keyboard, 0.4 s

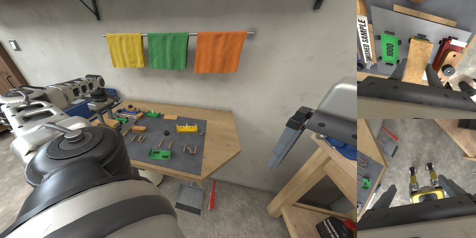R 181 148 68, 0 100 0, 56 0 -83, 110. L -394 356 550, -7 100 1, -26 -1 -96, 49. Base. Head 56 32. Camera 429, 0 54 84, 100 0 0

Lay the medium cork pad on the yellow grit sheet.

L> a1 f4 x6
